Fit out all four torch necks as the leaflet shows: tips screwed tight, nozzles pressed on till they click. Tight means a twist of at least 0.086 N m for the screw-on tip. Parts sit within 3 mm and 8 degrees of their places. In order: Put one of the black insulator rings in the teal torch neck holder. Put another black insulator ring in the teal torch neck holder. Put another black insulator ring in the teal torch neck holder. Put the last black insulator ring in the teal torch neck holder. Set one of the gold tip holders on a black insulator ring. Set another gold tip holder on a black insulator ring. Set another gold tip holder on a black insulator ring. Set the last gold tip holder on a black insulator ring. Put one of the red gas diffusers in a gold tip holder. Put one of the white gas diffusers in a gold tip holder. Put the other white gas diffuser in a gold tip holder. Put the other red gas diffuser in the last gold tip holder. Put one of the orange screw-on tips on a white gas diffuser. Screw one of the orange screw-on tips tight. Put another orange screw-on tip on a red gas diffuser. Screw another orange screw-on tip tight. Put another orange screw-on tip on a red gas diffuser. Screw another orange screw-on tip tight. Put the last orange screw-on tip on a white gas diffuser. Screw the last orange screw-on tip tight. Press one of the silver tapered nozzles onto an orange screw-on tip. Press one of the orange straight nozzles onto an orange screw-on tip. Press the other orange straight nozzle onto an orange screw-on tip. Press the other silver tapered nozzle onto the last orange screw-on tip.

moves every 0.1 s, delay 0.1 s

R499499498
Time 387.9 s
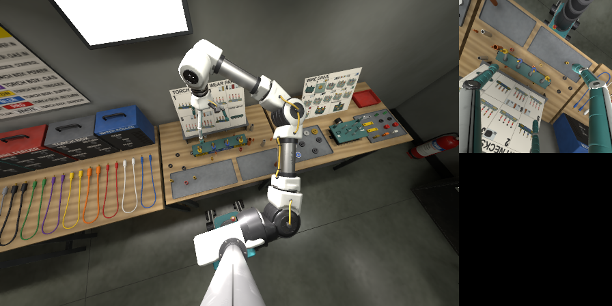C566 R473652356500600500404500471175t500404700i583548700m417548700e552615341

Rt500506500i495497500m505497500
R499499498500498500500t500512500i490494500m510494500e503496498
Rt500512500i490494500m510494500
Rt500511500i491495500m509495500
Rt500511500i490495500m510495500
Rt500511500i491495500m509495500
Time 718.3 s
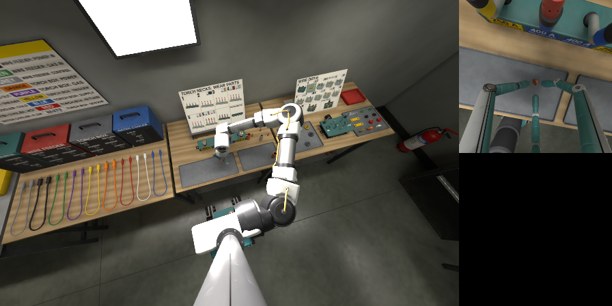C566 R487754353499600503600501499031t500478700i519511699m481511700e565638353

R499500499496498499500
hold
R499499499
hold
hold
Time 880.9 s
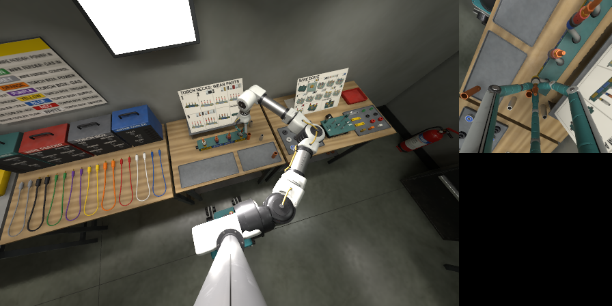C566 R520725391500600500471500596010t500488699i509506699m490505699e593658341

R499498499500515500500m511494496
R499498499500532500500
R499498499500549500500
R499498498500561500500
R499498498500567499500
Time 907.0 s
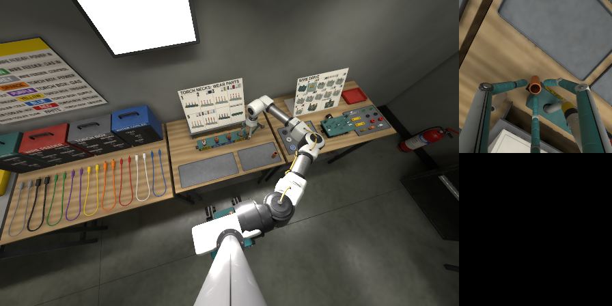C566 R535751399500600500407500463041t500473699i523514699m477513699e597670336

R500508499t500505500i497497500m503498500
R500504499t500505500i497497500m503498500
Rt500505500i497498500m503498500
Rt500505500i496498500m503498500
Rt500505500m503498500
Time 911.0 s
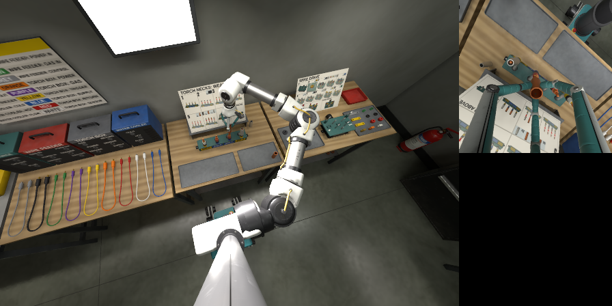C566 R499703385500600500407500463021t500485699i515509699m483509699e578639347

hold
hold
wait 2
R500504498500499501500
R501511498500499503500
R501520498
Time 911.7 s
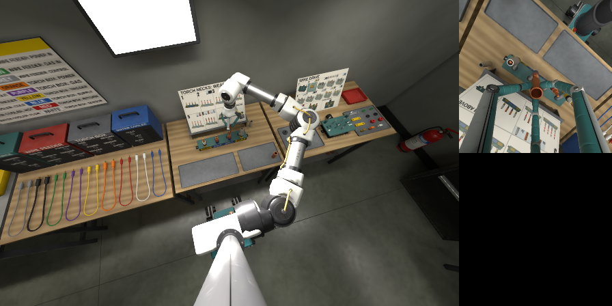C566 R499705385498600500408498462021t500485699i515509699m484510699e579640347

R501524499
R500524498
R499520499
R499516498
R499511498
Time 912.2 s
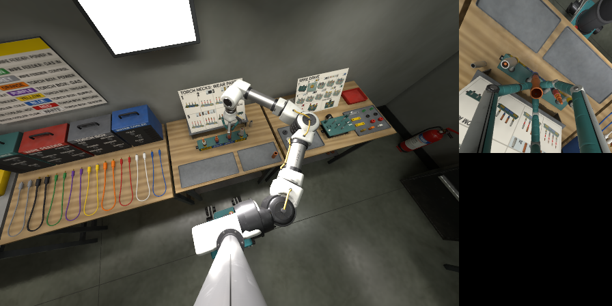C566 R499714385497600500408497462021t500485699i515509699m484510699e581644347

R499509498t500508498i486494495
R499507499
hold
hold
hold
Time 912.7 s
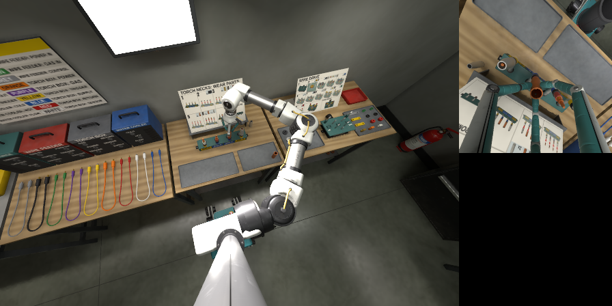C566 R499717386497600500408497462021t500485699i515509699m484509699e581646347

R499504498t500511496i482492493m518490493
R499508498t500520493i472486488m529484488
R499511498t500524490i467483484m534481483
R500512499i467483484m535481483
R500512499t500522491
R500514499
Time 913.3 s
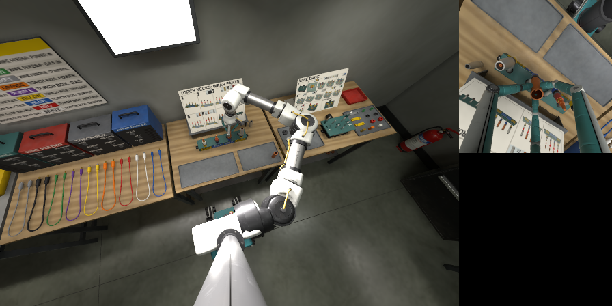C566 R499720386497600500408497462019t500487697i514509698m483509699e581647348

R500515499t499521492m535482483e501505500
R499513499e500502500
Re500501500
hold
hold
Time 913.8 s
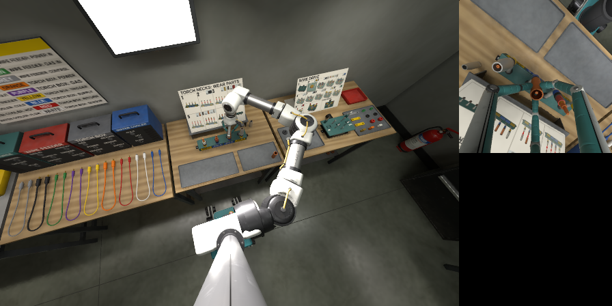C566 R499723387497600500407497462019t500487698i514509698m483509698e581648348

hold
R499503498
R499500498
R499497498
R499496498
R499495498
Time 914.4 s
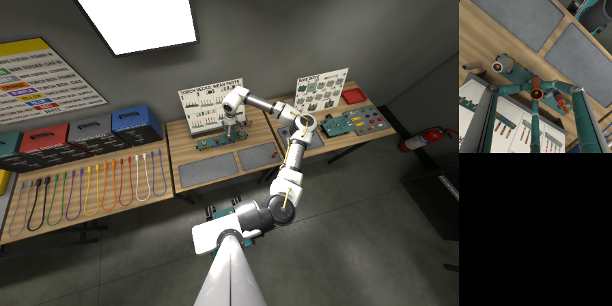C566 R499722386497600500408498462020t500487698i514509698m483509698e581647347

Rt499521492i467485484m536483483
R499496498
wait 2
R499498498t500511497i482492494m519491493
Rt500501500i500500501m500500501
R499499498t500499500i501500500m499500500
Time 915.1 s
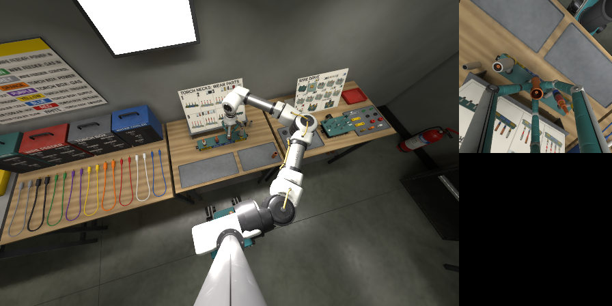C566 R499722385497600500408497462023t500485698i515509699m482510699e581647347

Rt500499499i501501499m499501499
Rt500499499i501501499m499501499
Rt500498500i502501500m499501500
Rt500492501i505503501m496503501
hold
Rt500494501m498501500
